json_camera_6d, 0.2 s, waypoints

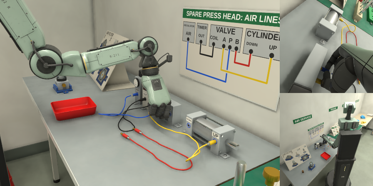R 68 83 998, -8 75 65, 37 63 -68, 0, tips 22 44 127, 25 67 130, 8 54 76, -13 52 68. Base. Camera 455, 0 -94 -34
{"arm": {"position": [0.068, 0.083, 0.998], "rotation": [0.926, -0.185, 0.329, 0.368, 0.633, -0.681], "gripper": 0.000, "thumb": [0.022, 0.044, 0.127], "index": [0.025, 0.067, 0.130], "middle": [0.008, 0.054, 0.076], "ring": [-0.013, 0.052, 0.068]}, "base": [0.000, 0.000, 0.000]}

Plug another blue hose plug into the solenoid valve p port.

{"arm": {"position": [0.081, 0.078, 1.005], "rotation": [0.944, -0.153, 0.293, 0.321, 0.638, -0.700], "gripper": 0.001, "thumb": [0.025, 0.061, 0.118], "index": [0.029, 0.049, 0.119], "middle": [0.008, 0.054, 0.076], "ring": [-0.013, 0.052, 0.068]}, "base": [0.000, 0.000, 0.000]}
